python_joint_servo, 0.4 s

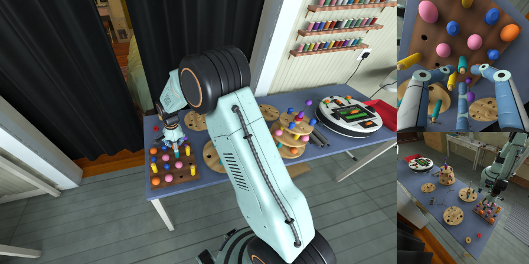R joints -3 35 96 -1 41 19, 513 25 108, 0 0 -100, 96 -27 0, 36, tips 0 -26 147, 22 13 146, -23 13 146. Torso joints 277. Base. Camera 41 170 745, 58 -34 -74, -51 -86 0
arm.servo_j([-0.048, 0.605, 1.676, -0.016, 0.723, 0.329])
arm.gripper.move(0.036)
arm.move_thumb(0.000, -0.026, 0.147)
arm.move_index(0.022, 0.013, 0.146)
arm.move_middle(-0.023, 0.013, 0.146)
torso.move(0.277)
base.move(0.000, 0.000, 0.000)

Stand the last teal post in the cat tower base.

arm.servo_j([-0.045, 0.644, 1.677, -0.015, 0.684, 0.321])
arm.move_thumb(0.000, -0.026, 0.146)
